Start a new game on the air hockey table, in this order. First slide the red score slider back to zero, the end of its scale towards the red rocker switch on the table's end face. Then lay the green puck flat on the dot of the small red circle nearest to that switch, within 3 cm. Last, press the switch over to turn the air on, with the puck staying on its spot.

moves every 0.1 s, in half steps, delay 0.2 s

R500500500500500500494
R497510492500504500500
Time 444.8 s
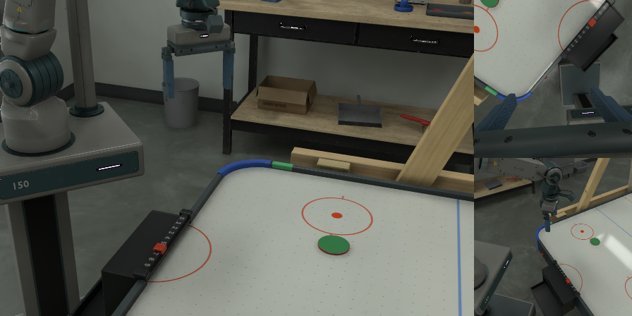C527 R484607530500600500411500455110e408523565

R492528476500512500485
R485550457500522500500
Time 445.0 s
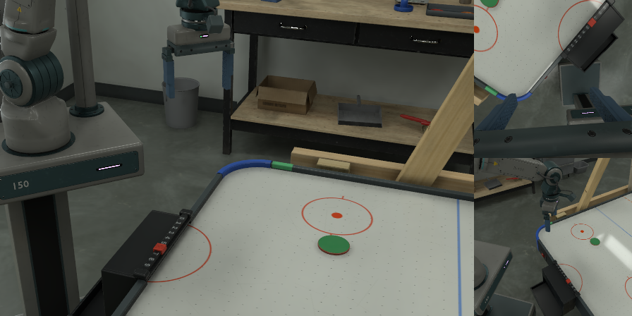C527 R484608530500600500411500455104e408523565

R478566443500530500489
R477576436500532500500
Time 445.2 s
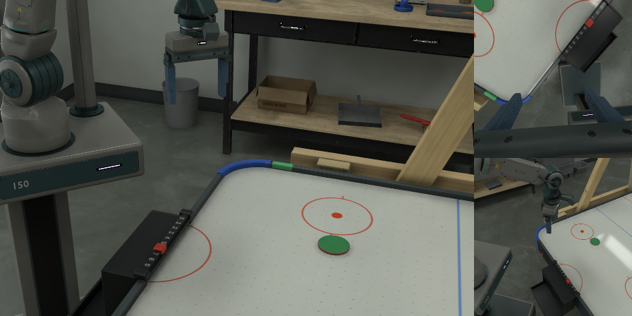C527 R483611526500600500408500461093e409524564

R476580433500534500489
R475580432499536499500
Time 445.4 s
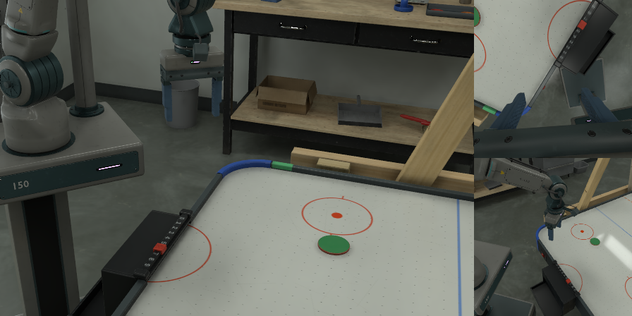C527 R480619520500600500404500472082e411524561

R473582431499536499489
R475580432499534499500
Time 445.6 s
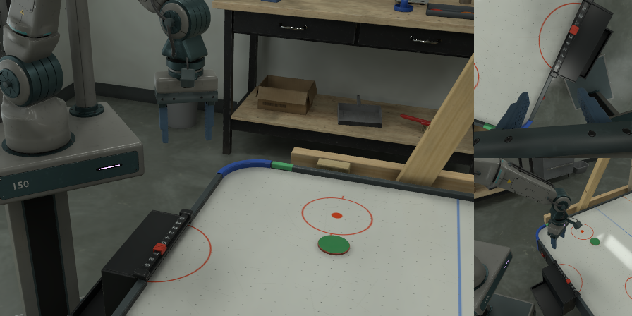C527 R477630511500600500401500488071e417527555

R475580432500534500490
R475578435500534500500
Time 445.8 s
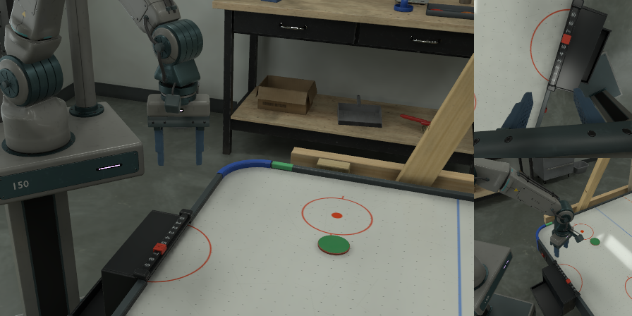C527 R475639503500600500400500501060e421530550

R475576435499534499495
R479564446499528499500
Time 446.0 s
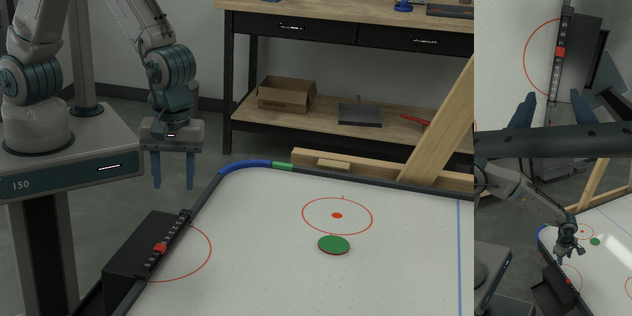C527 R472648496500600501401500514050e426533545

R485548460500520500500
R492528476500512500500
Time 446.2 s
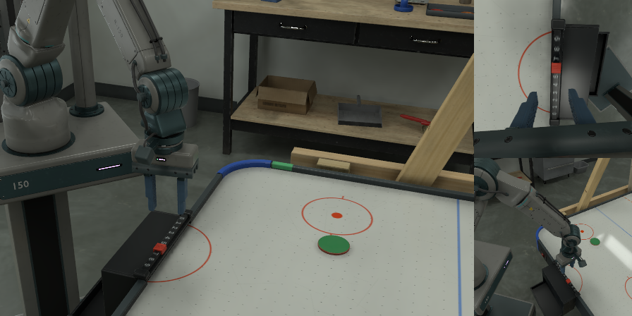C527 R470655490500600500403500525045e429537539

hold
hold
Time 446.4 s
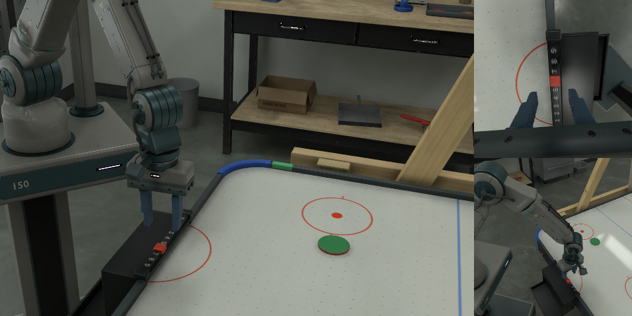C527 R469659487500600501405500530045e431539537

hold
R500500500
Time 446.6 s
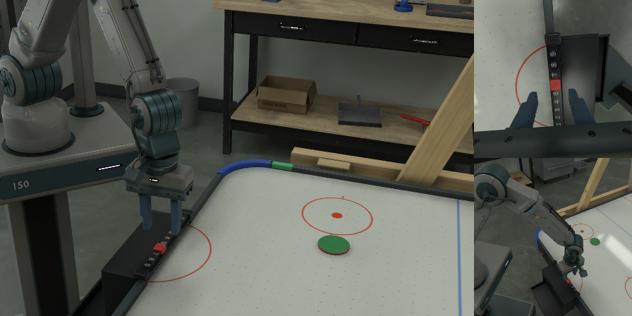C527 R469659487500600501405500530045e431539536

R500504500500500500497
R496522499
R493540499500502500495
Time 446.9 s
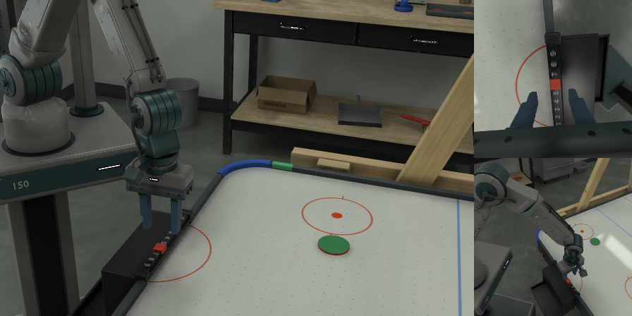C527 R469659487500600500405500530045e431539537

R493544499
R496536502500500500497
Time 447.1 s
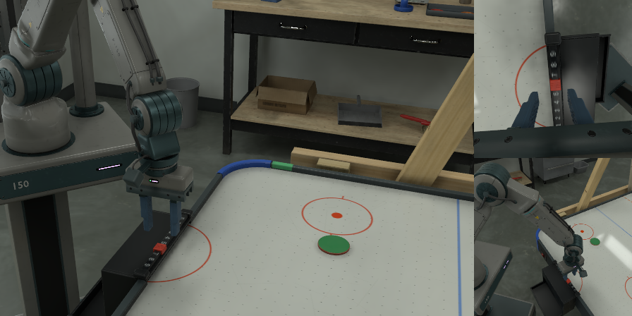C527 R468662487500600500405500530037e432541535

R499524501
R500516500
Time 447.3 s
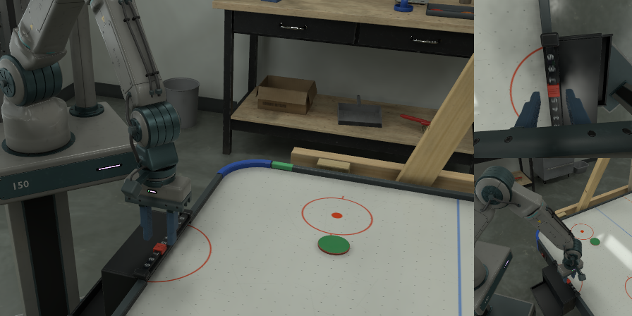C527 R467666487500600501405500531034e433543533

hold
hold
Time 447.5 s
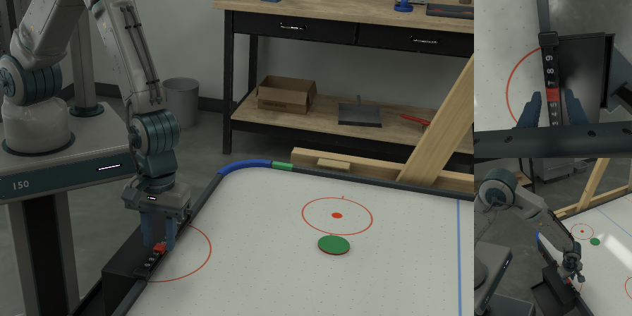C527 R467669487500600501405500531034e434543532

R500500500499500499480
hold
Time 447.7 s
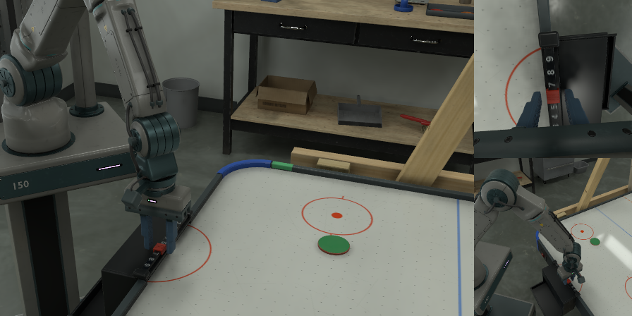C527 R467669487500600501405500531034e434544532

R500500500
R505500515
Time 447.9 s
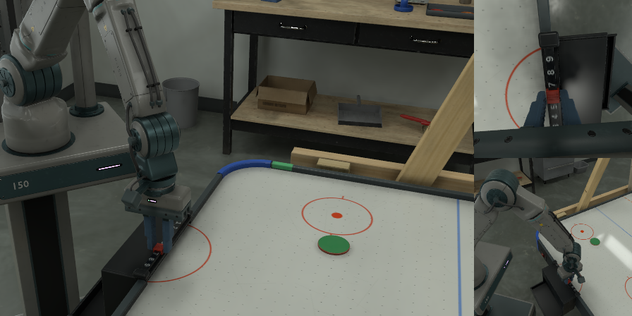C527 R467669487501600500405501531019e434543532

R512500538
R519500560
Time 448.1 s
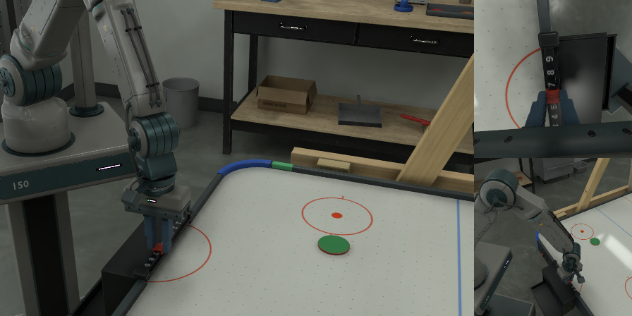C527 R467669487501600500405501531019e434543533

R524500572
R525500574501500501500
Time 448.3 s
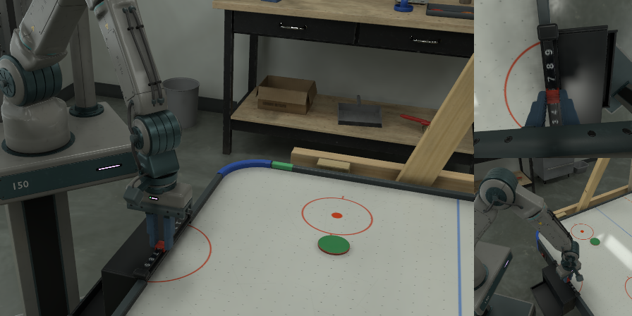C527 R469669491501600500405501531019e435543534

R525500571
R522500560
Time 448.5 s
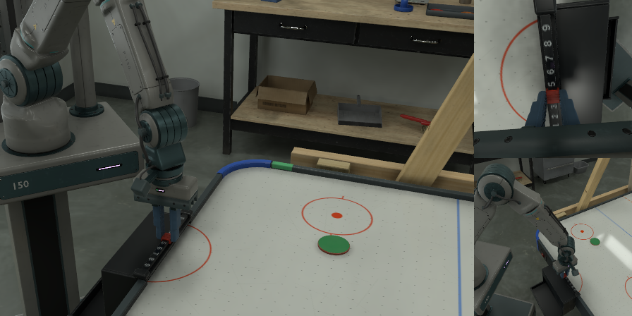C527 R472669500501600499405501531019e437541541

R517500547
R512500532
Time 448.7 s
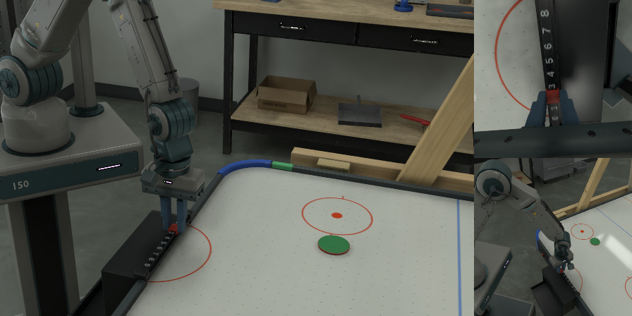C527 R474669507500600500405500532019e438540544

R508500521500500500520
R505500510
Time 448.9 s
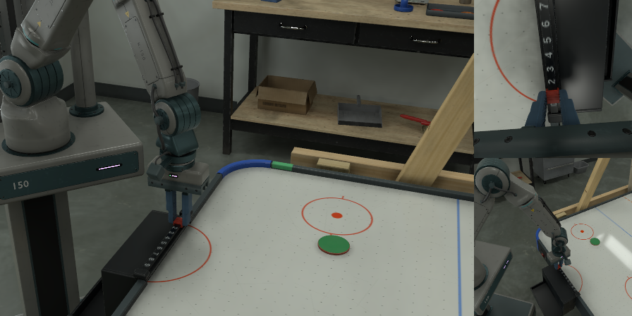C527 R475669512500600500405500532019e438539546

R503500505
hold
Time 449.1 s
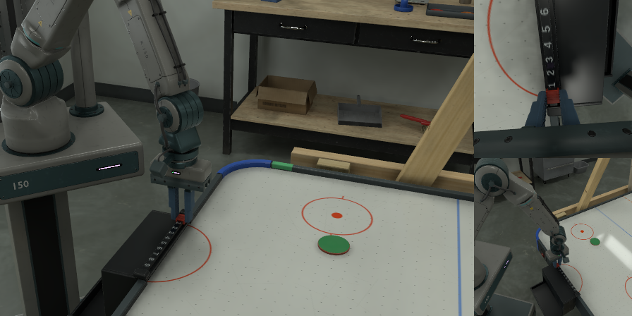C527 R476669514500600499405500532038e438539547

hold
hold
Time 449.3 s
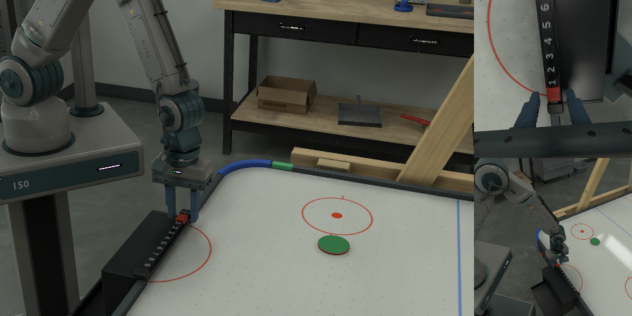C527 R476669514500600499405500532039e438539547

R500496500
R501474499
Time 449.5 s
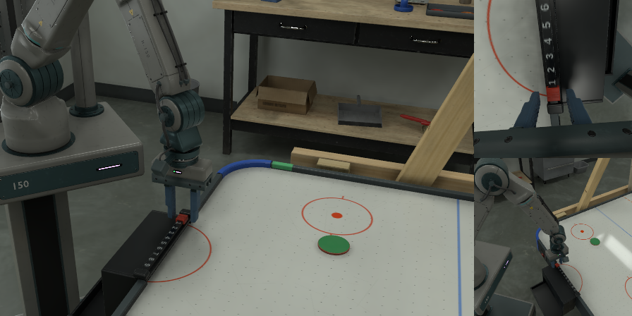C527 R476669514500600500405500532039e438539547

R510454498500496500508
R541454493497488500500
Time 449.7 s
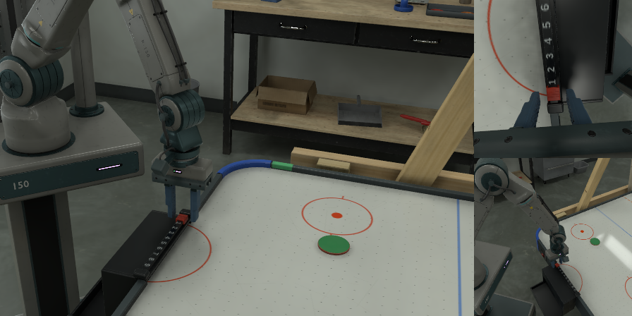C527 R477667514500600500405500532039e437538548

R576468487496480499517
R600486482494474500500
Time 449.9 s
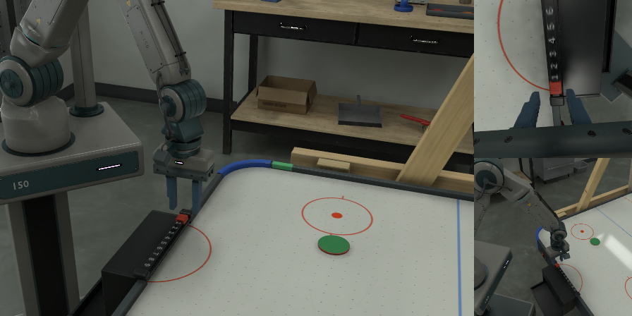C527 R480662513500600499404501528047e436537550

R607498480492470500509
R610504483492470500500
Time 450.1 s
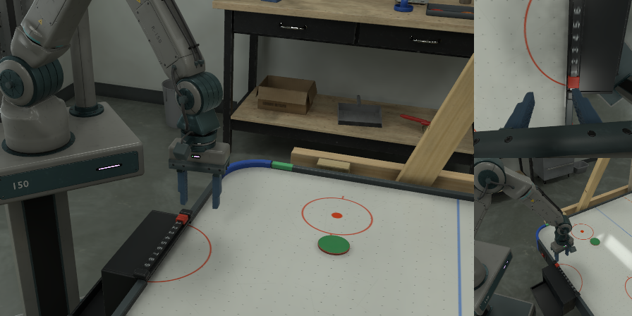C527 R488660512500600497402501521056e438538550

R611504484493470499509
R609504480493470499500
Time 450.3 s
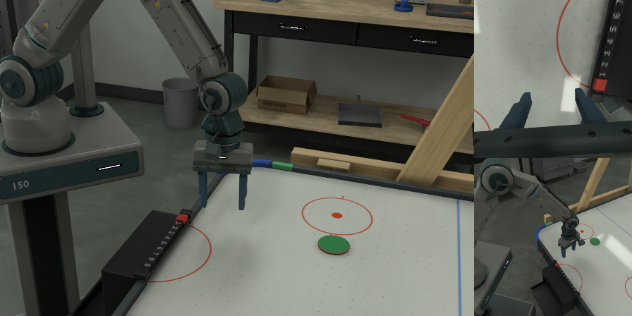C527 R502660509500600494400501507065e447545549

R609504480493470499509
R611504481491470498500
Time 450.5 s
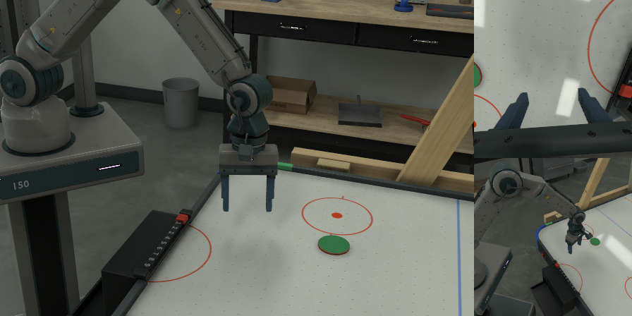C527 R514661507501600491400501496074e453550548

R610504483491470498509
R605504481493472499500
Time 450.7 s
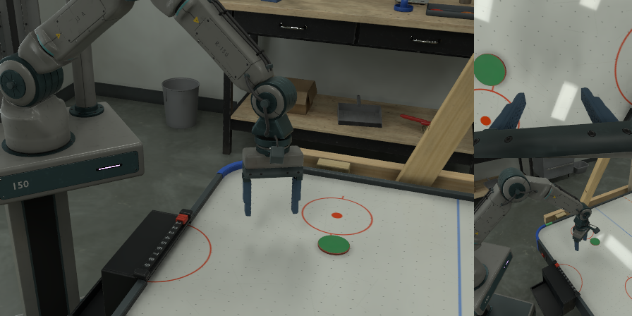C527 R527661505503599489401501484083e459557546

R600504482493472499504
R580504486494478497500
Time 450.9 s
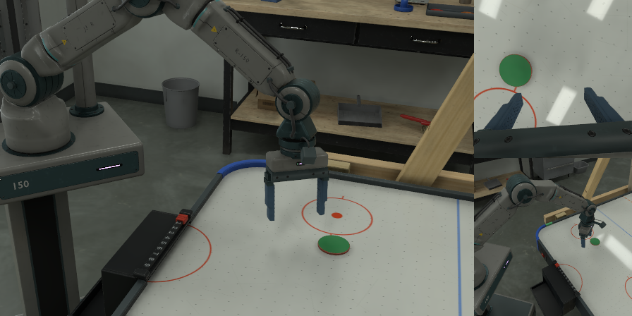C527 R535661504504599487403501476092e462561546

R555502490494484497500
R528498493
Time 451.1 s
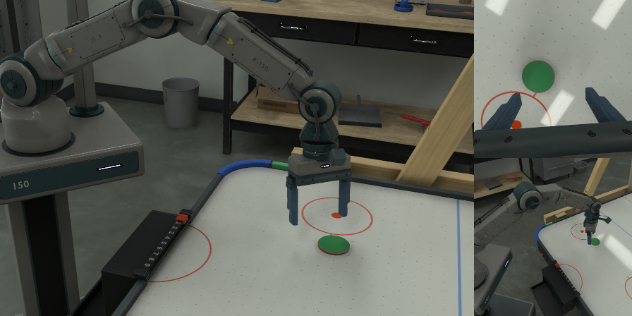C527 R546662502505599485406500467096e467571544

hold
hold
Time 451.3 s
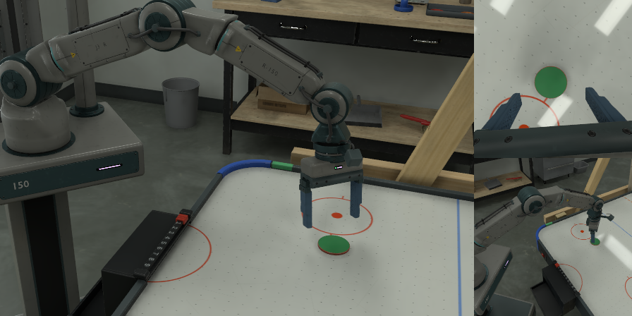C527 R551662501506598484408500462096e471578543

hold
R501516496
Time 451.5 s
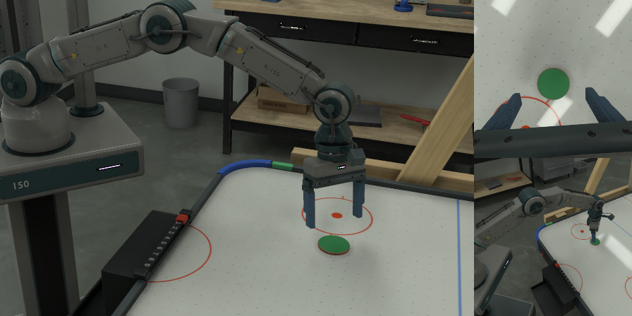C527 R551662501507598484408500462096e471578543

R502534491500500500493
R502544489
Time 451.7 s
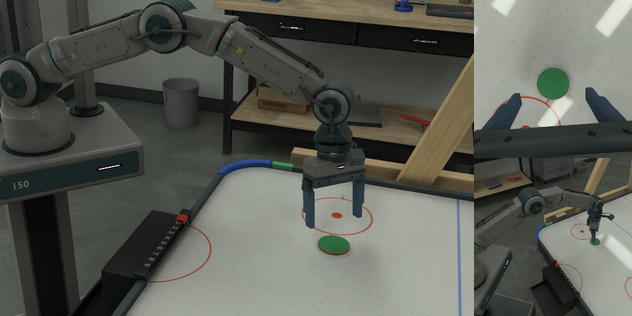C527 R551662500507598484407500462096e471578543

R504540490500500500489
R501532493
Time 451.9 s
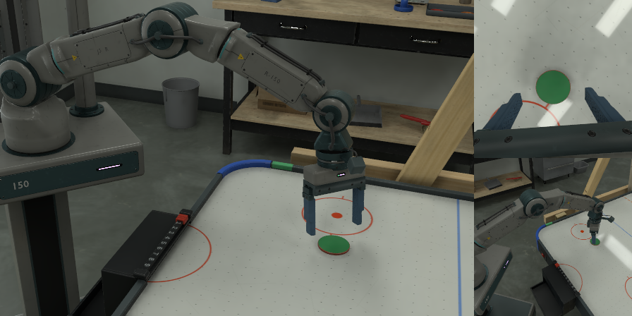C527 R552668499506598484408500462089e472582542

R501526496
R500518497
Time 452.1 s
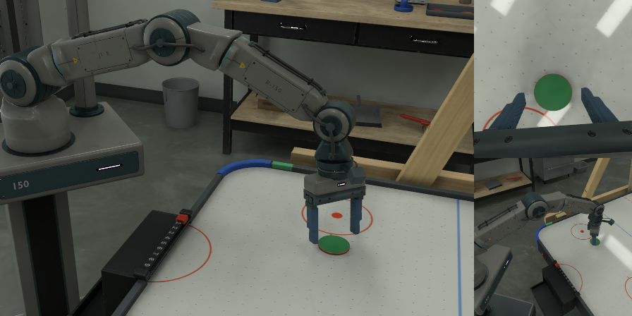C527 R552671498506598484407500462083e472583542

R500510497
hold
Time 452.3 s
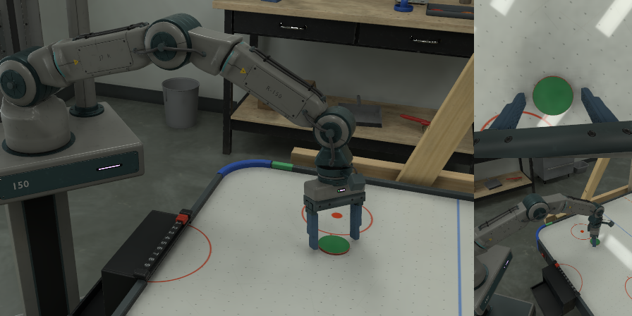C527 R552674498506598484407500462083e473586541

R500502500500500500497
R500500500500500500476
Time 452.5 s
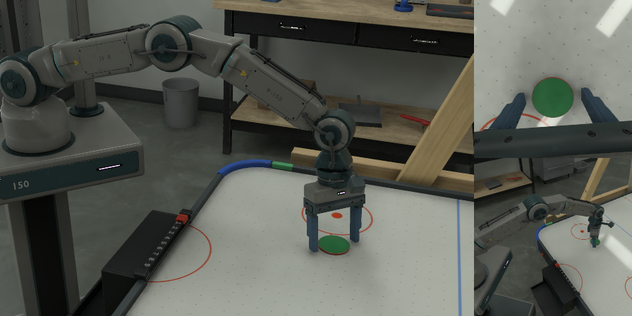C527 R552674498506598484407500462083e473586541

R500500500
hold
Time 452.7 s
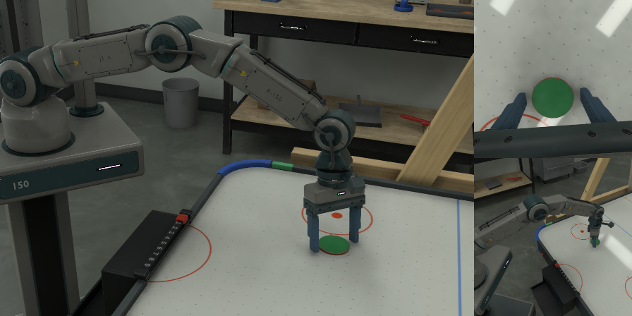C527 R552674498506598484407500462063e473586541

hold
R500498500
R500488500
R500476500
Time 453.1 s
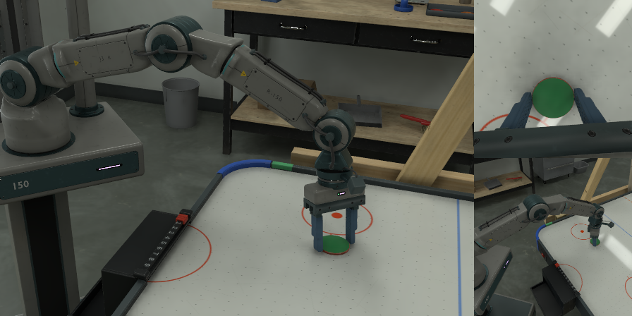C527 R552674498506598484407500462062e473586541

R499472501
R499478501
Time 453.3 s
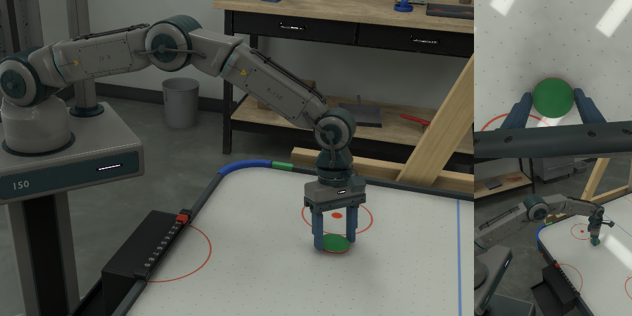C527 R552672498507598484407500462062e473585541

R500486500
hold
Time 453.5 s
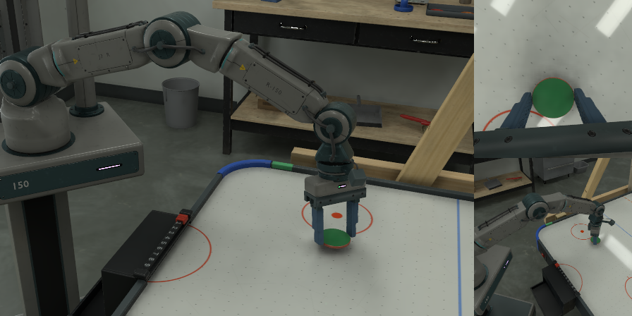C527 R552669498507598484407500462062e472584541

hold
hold
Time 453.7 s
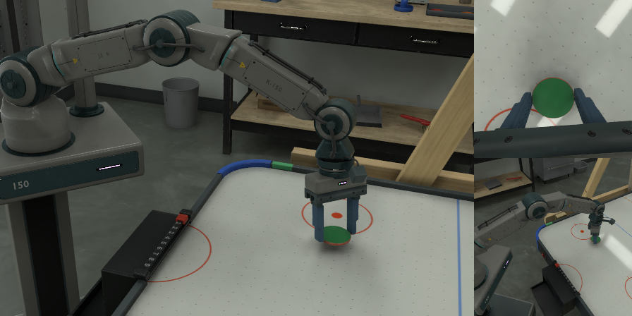C527 R552669498506598484407500462062e472584541

R502500518
R508500539
R513500563
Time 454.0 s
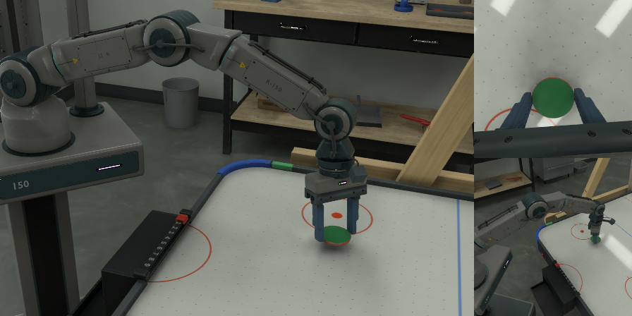C527 R552669499506598484407500462062e472583542

R519500578
R519500584
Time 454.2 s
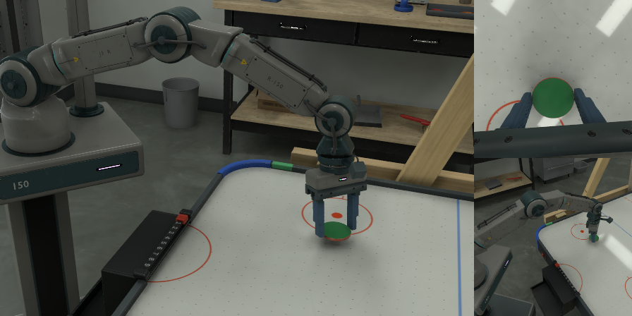C527 R553669503507598484407500462062e473582543

R517500583
R512506567
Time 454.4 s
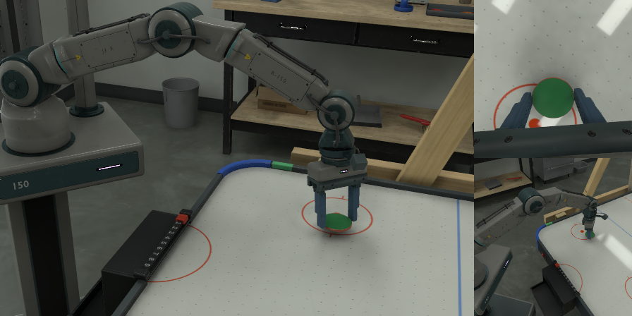C527 R556669515507598484408500462062e474581550

R510512549
R507520528
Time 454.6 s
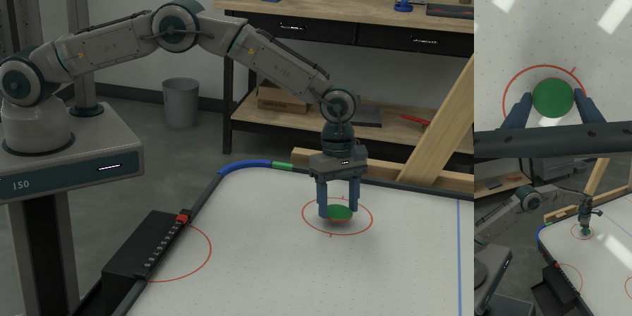C527 R557669522506598483407500462062e475580555

R504522514
R500518506
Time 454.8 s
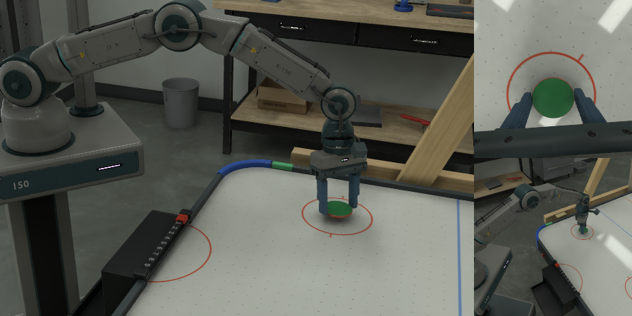C527 R558671526506598484407500462062e476581556

R499512501501500499523
hold
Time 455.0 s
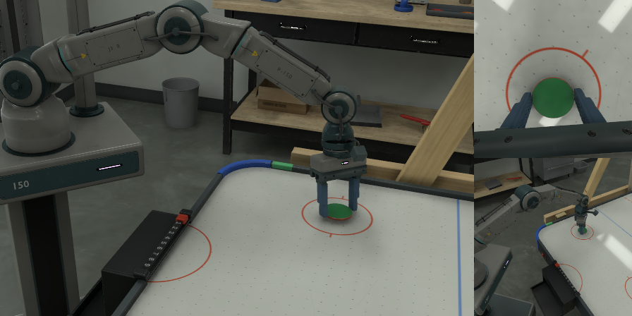C527 R558674527506598484407500462062e476582557

hold
hold
